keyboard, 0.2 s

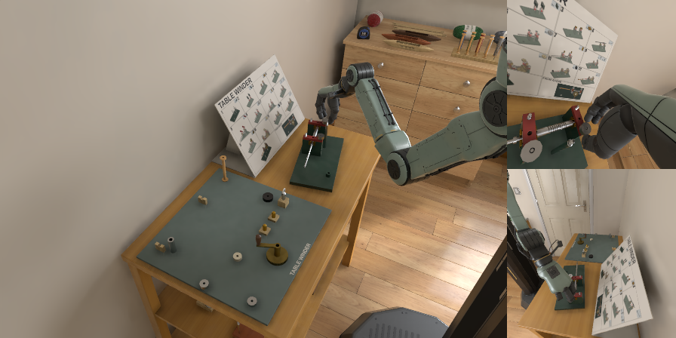R 260 855 1253, 1 100 -1, -41 1 91, 28, tips 18 34 147, 32 77 150, 11 85 151, -13 51 71. Base. Camera 976, -1 66 75, 100 2 0

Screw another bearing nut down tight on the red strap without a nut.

> r15 z11 thumb 1 -2 0 index 0 4 -1 middle -1 -1 -1 ring 0 -1 4
